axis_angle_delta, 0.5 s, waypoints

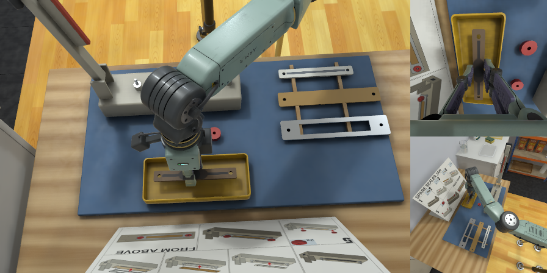R 851 -287 857, 10 -1 -100, -99 14 -10, 21. Camera 1113 -260 1580, -42 2 -91, 16 98 -6

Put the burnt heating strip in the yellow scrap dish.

position: 0.0 0.0 -2.0; rotation: -0.28 -0.96 -0.06 0.4; gripper: 1.5
